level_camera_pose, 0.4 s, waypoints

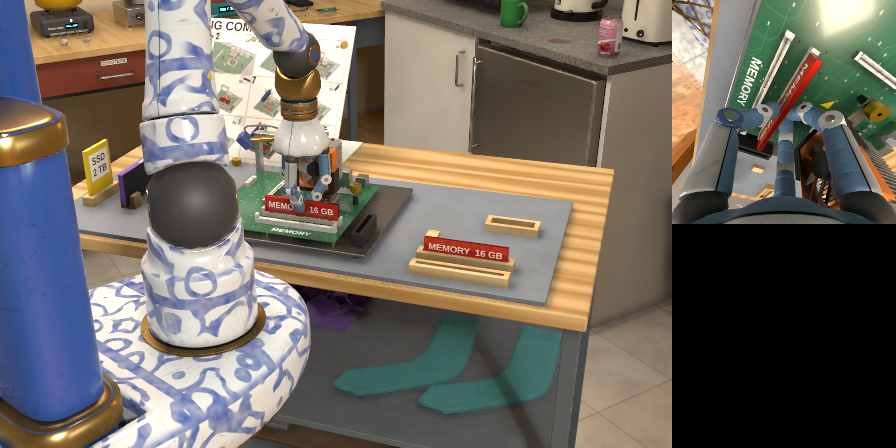R -65 573 1307, 1 100 -1, 36 1 93, 3, tips 0 -13 145, 7 5 144, -4 5 146. Base. Camera 638, -1 43 90, 100 2 0
R484643577501600499536501593003t500500500i500500500m500500500 B500500500

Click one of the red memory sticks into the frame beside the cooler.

R483638577501600499535501593012t500496499i504503499m495503499
